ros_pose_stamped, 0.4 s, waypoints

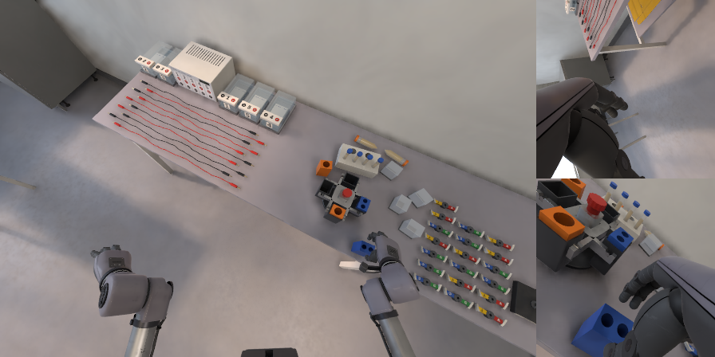R 244 -375 113, 0 0 -100, 90 -43 0, 53, tips 15 13 124, 24 81 126, 5 81 125, -11 40 66, -27 37 59. L 189 449 262, -34 69 -63, -94 -21 27, 96, tips 15 12 123, 26 -105 124, 5 -106 125, -16 -106 122, -40 -102 103. Base. Camera 216 -2 916, 36 -1 -93, -3 -100 0
right_pose: {position: {x: 0.2440, y: -0.3754, z: 0.1132}, orientation: {x: 0.845, y: 0.535, z: 0.001, w: 0.001}}
right_gripper: {position: 0.0532}
right_thumb: {thumb_x: 0.0151, thumb_y: 0.0127, thumb_z: 0.1244}
right_index: {index_x: 0.0235, index_y: 0.0805, index_z: 0.1255}
right_middle: {middle_x: 0.0050, middle_y: 0.0811, middle_z: 0.1250}
right_ring: {ring_x: -0.0113, ring_y: 0.0400, ring_z: 0.0658}
right_little: {little_x: -0.0270, little_y: 0.0373, little_z: 0.0591}
left_pose: {position: {x: 0.1888, y: 0.4485, z: 0.2616}, orientation: {x: -0.669, y: 0.608, z: 0.398, w: 0.157}}
left_gripper: {position: 0.0960}
left_thumb: {thumb_x: 0.0150, thumb_y: 0.0120, thumb_z: 0.1231}
left_index: {index_x: 0.0259, index_y: -0.1055, index_z: 0.1244}
left_middle: {middle_x: 0.0050, middle_y: -0.1062, middle_z: 0.1253}
left_ring: {ring_x: -0.0161, ring_y: -0.1064, ring_z: 0.1217}
left_little: {little_x: -0.0397, little_y: -0.1020, little_z: 0.1032}
base: {forward: 0.0000, left: 0.0000, turn_left: 0.000}

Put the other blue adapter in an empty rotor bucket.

right_pose: {position: {x: 0.2447, y: -0.3747, z: 0.0912}, orientation: {x: 0.845, y: 0.534, z: 0.001, w: 0.001}}
right_gripper: {position: 0.0436}
right_thumb: {thumb_x: 0.0151, thumb_y: 0.0178, thumb_z: 0.1244}
right_index: {index_x: 0.0235, index_y: 0.0755, index_z: 0.1256}
right_middle: {middle_x: 0.0050, middle_y: 0.0761, middle_z: 0.1250}
right_ring: {ring_x: -0.0115, ring_y: 0.0397, ring_z: 0.0656}
right_little: {little_x: -0.0273, little_y: 0.0373, little_z: 0.0592}
left_pose: {position: {x: 0.1889, y: 0.4486, z: 0.2619}, orientation: {x: -0.669, y: 0.608, z: 0.398, w: 0.157}}
base: {forward: -0.0001, left: 0.0003, turn_left: 0.000}
